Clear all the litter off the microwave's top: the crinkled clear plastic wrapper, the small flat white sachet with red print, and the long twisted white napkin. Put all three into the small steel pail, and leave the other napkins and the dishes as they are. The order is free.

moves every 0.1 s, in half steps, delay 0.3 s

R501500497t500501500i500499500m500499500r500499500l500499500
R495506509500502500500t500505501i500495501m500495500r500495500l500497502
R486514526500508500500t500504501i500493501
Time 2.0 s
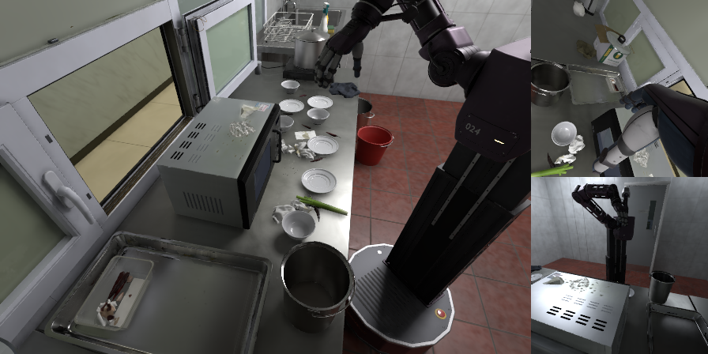C544 R544566401500600500413500451081t513490603i518589604m503590605r489590602l476588586e589523476

R472524550500514500500t500507501i500494501m500495500r500495500
R462532570500518500500m500495500r500495500l500497501
R454538582500520500500t500507501i500498500m500499500l500496502
R452542588503522501500t500516501i500492501m500496500r500498500e510560542
R450544589503522501500t500505500i500498500m500498500e519544533
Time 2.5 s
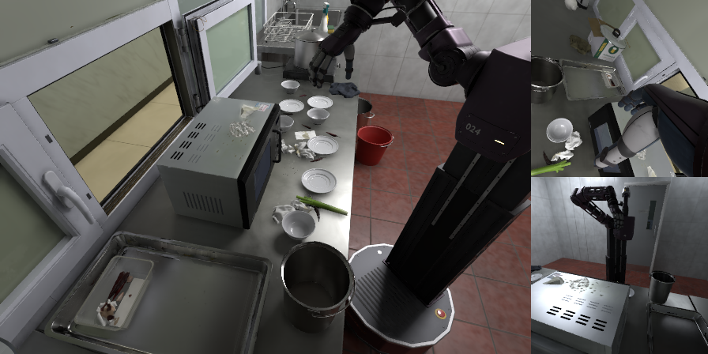C544 R540570408500600499410500456074t513496605i518582606m503584605r490584602l476585587e589527480

R450542589503524501500t500512500i500494500m500495500e521536528
R448542589503524501500t500491499i500504499m500501500e519532522
R447542590503524501500m500501500e515528518
R447544590503524501500e508526514
R444544589503524501500e504518509
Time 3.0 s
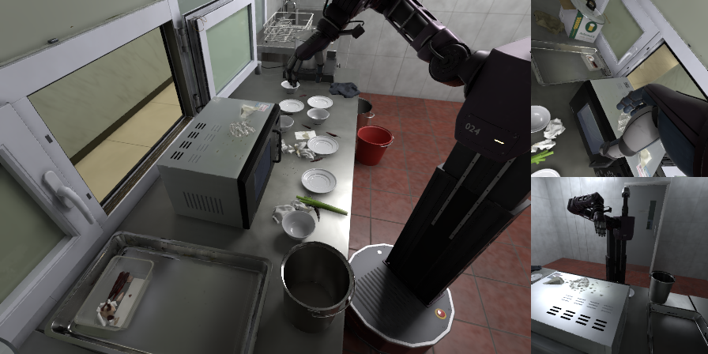C544 R527581431500600499403500474056t513509605i518575606m503579605r490581602l476581589e592541489

R443546587502524499500
R442546586500524500500
R441546584501522502500
R439546583503522501500
R436548582503524501500
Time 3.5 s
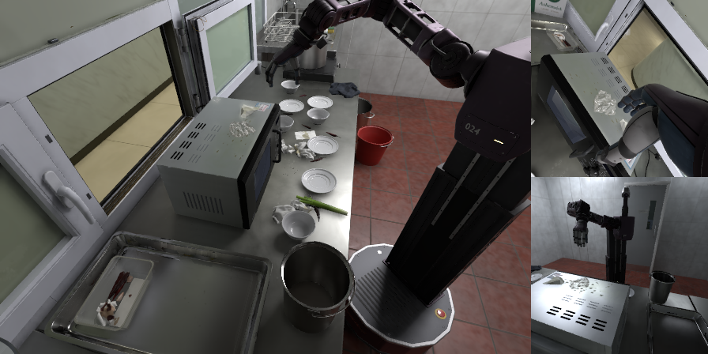C544 R513592453501600499400501494069t513499605i518580605m503581605r490581602l476581589e593547492

R432550577501524502500
R432548568502524504500
R433546557503522503500
R442540542503518501500
R455534527500514500500
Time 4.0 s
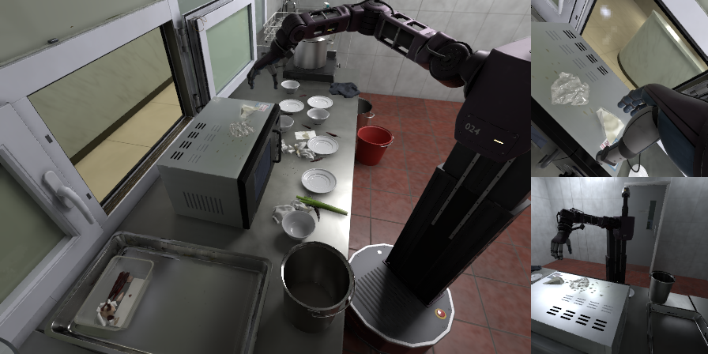C544 R496605474501600499401501514069t513499605i518580605m503581605r490581602l476581589e586557491

R471520513
R488508503503504501500
hold
hold
R502498499
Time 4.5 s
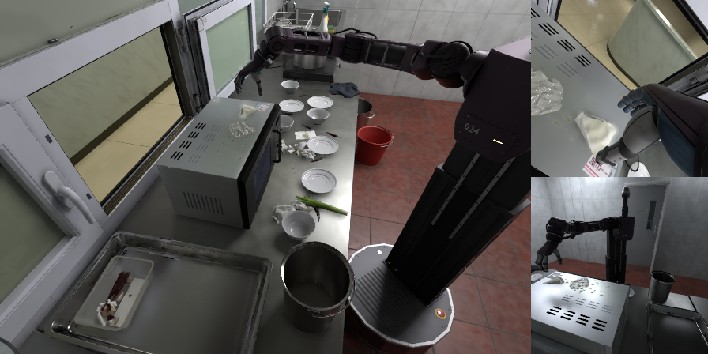C544 R485613482501600499403501525069t513499605i518580605m503581605r490581602l476581589e574578484

R500502500
R497516499
R494536501
R493556503500502500500
R491568504
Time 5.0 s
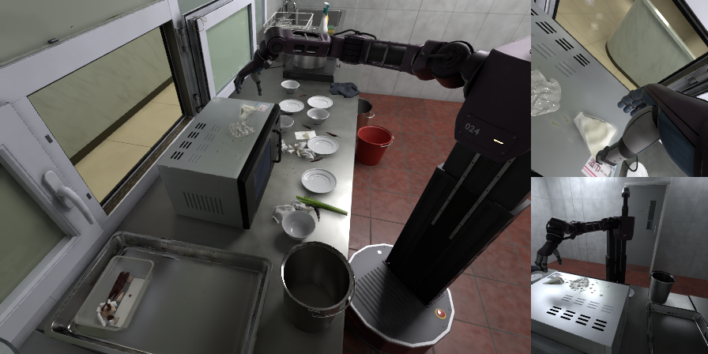C544 R484613482500600500403500526069t513499605i518580605m503581605r490581602l476581589e574579484

R496566500
R499552498
R502534499
R504520498
hold
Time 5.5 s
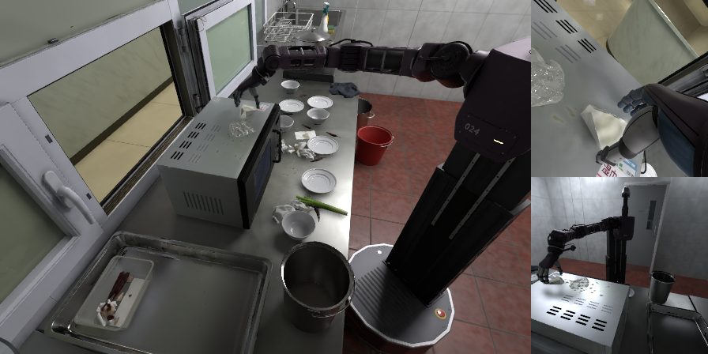C544 R482628483501600500404501526069t513499605i518580605m503581605r490581602l476581589e572584481

hold
hold
R501502497t500501500i500499500r500497500l501498501
R501500497t500512501i500493501m500496501r500493500l501495502
Rt501525500i500486501m500492501
Rt502537495i499480500m500488500l500496501
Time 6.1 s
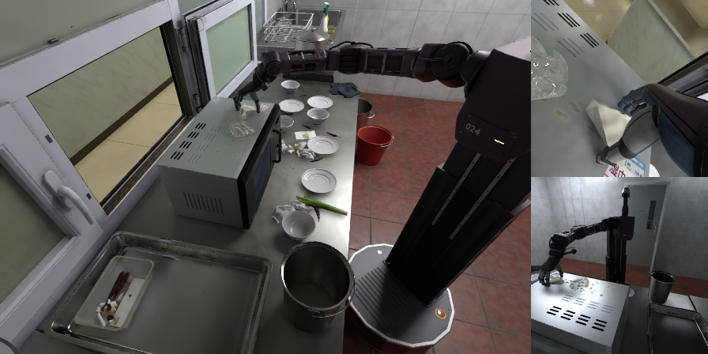C544 R482631483499600500404499526070t513498605i518580605m503581605r490581602l476581589e573586481

Rt502534493i499483498m500489499r500497500l500497501
Rt503531487i500478494m500482497r500489500l500489500
Rt501513494i500484496m500484498r500482500l500483500
Rt501509495i500487496m500486498r500484500l500484500
Rt501508497i500488497m500491499r500488500l500490500
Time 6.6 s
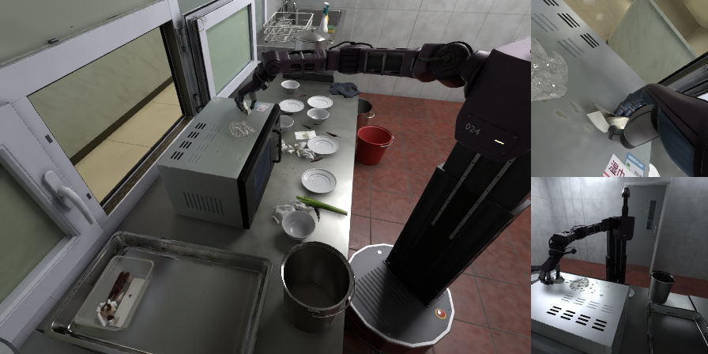C544 R482631483500600500404500526016t514536601i517559605m503569605r490573602l477575592e572586481

R504494498t501510495i500486496m500493499r500493500l500493500
R502486499t501511494m500494499r500495500l500495500
R502474499t501513493i499484494m500494499r500495500l500495500
R501462497t501514493i499483494r500496500l500496500
R504450498t501514492m501495499r500496500l500497500
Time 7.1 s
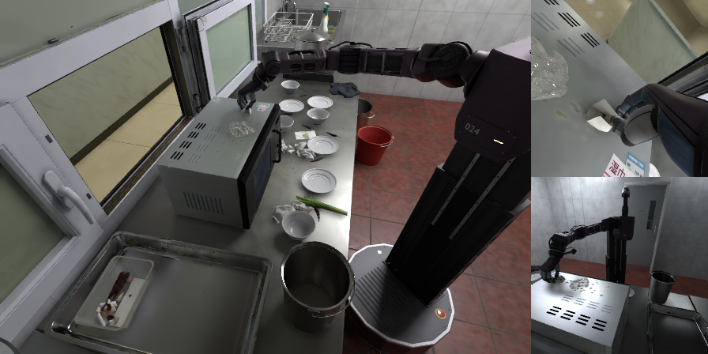C544 R482631483500600500404500526000t515542598i518551604m503550603r490553602l477554592e572586481

R504442498t501515492i498482493m501495499r500497500l500497500
R504442498t501515491i497481492r500497500l500497500
R501456497t501516491m500495498r500497500
R501470497i495481492m500494498l500498500
Rt502515491i492487494r500498500l500498500
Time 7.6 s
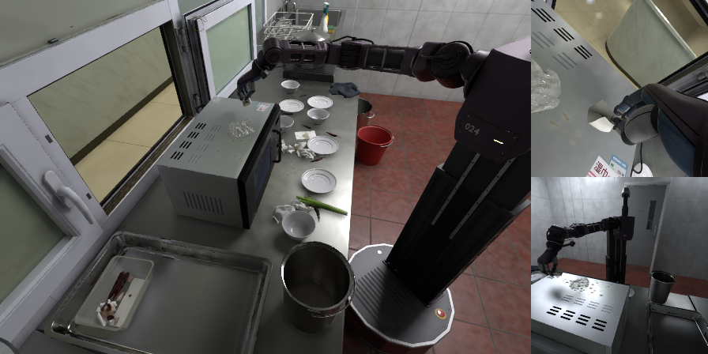C544 R482620483500600500404500526000t515543598i520551605m504547603r490547603l477549592e572583482

Ri492488495m501492497r500498500l500498500
Rt503514491i493487494
Ri495485493
Ri496483492m501490495l500499500
Rt504514491
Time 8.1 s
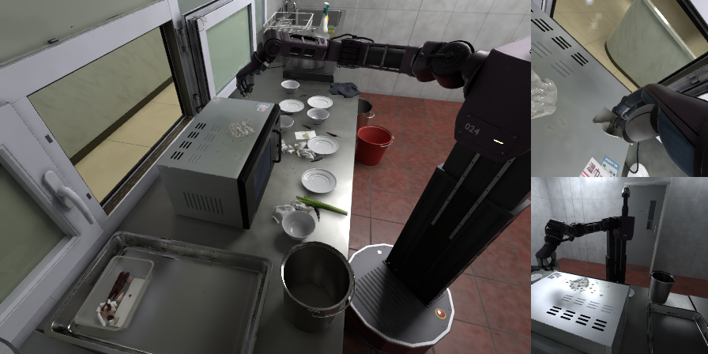C544 R482615483500600500404500526000t512547597i520547605m503549605r489544603l477545592e572581481

R503498497t505514492m501489495
Rr500499500
hold
R503498497t506514491i498481491l500499500
Rm502488494
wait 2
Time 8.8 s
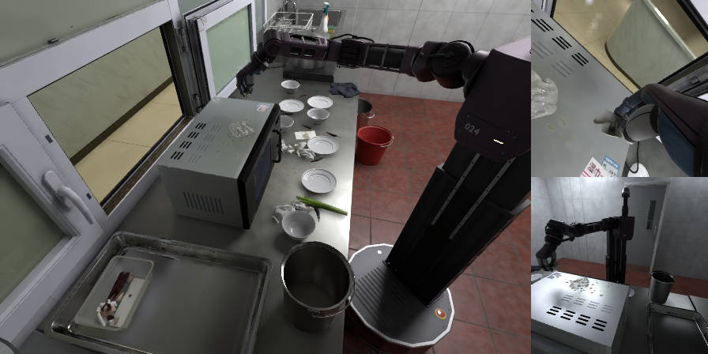C544 R482615482500600500404500526000t510548597i518547605m502550606r490542603l476544592e572581481

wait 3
R509498476501494502500
R517500451501488502500
R527500424500482500500
R531500404499478498500
R534500392500474500500
R535502388500472500500
R536502385497470499500
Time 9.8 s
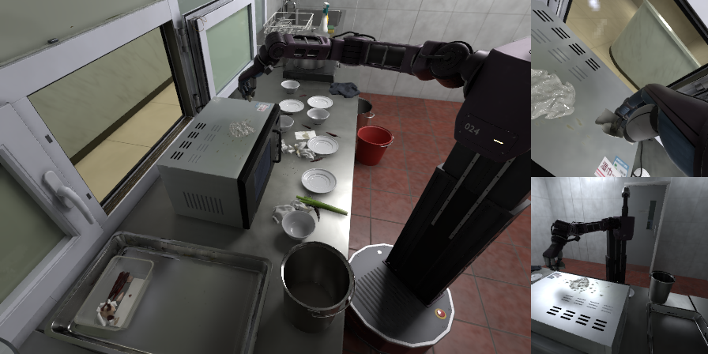C544 R485615474500600500402500519000t510548597i518548605m502551606r490542603l476543592e574580484

R536502385497470499500e488516488
R536502385499472498500e483524481
R535502383500472500500e478528475
R535502383500472500500e473524470
R534500386498472501500e470512468
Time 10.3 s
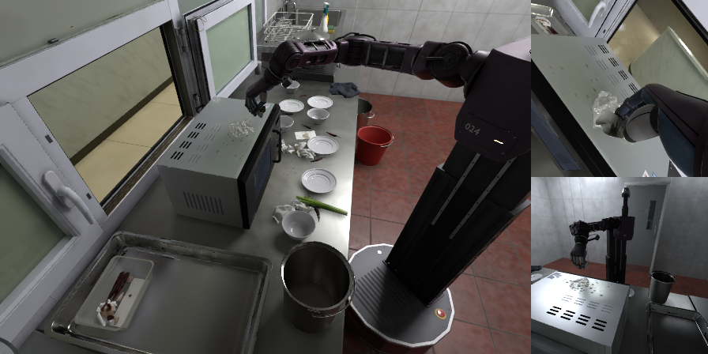C544 R494616447500600500400500496000t510548597i518548605m502551606r490542603l476543592e574581484

R534500386497470499500e470506468
R536502385499470498500e466500463
R536502385500470500500i499481491e463498457
R536502387500472500500e461492452
R536500385498472501500e462492449
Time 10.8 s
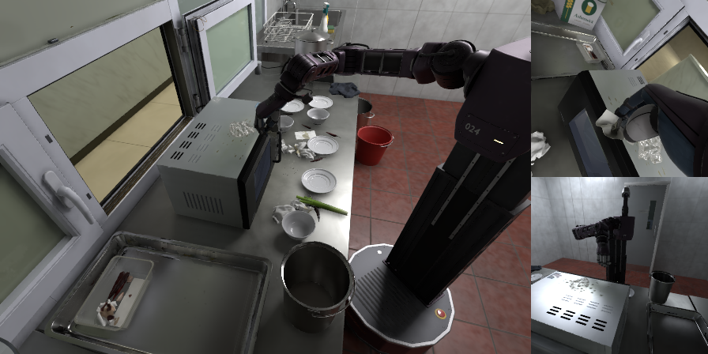C544 R502616418500600500404500471000t510548597i518548605m502551606r490542603l476543592e567585476

R536500387498472501500e461492443
R536502387499472498500e461496434
R536502387499472498500e464494431
R536502385500472500500e466494425
R536500385498472501500
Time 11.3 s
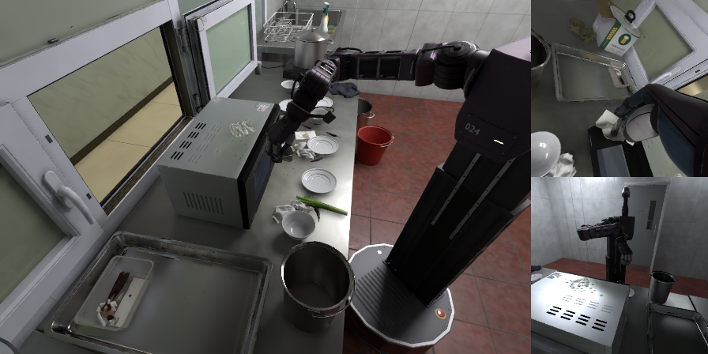C544 R511617392499600500413500450000t510548597i518547605m502551606r490542603l476543592e557584463

R536500387498472501500
R537502389500472500500
R536502387500472500500
R536504387498474501500
R536518391498482501500e497508407
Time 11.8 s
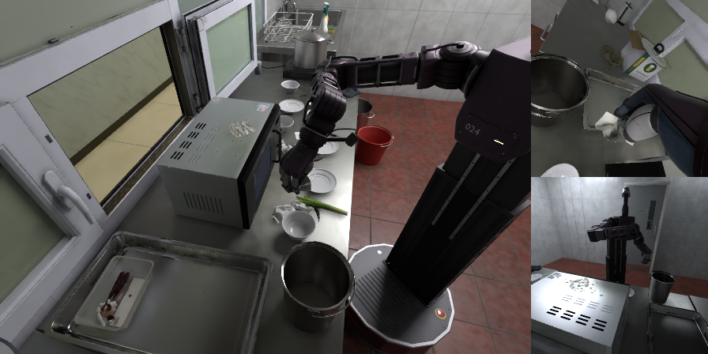C544 R520618360500600500430500429000t510548597i518547605m502551606r490542603l476543592e549584443

R533536399e504514412
R527564420
R520588443
R513606470
R506614489498500501500
